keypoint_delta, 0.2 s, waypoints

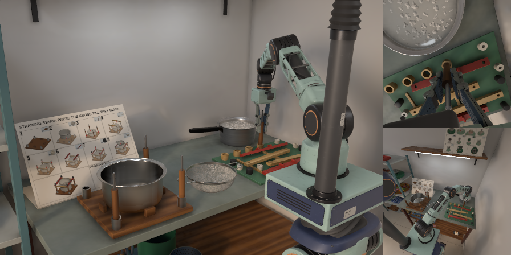R 320 587 1763, 0 100 0, 89 0 45, 18. Base. Camera 1551, 0 32 95, 100 -1 0

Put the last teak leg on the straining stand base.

R500478500516500508484500492
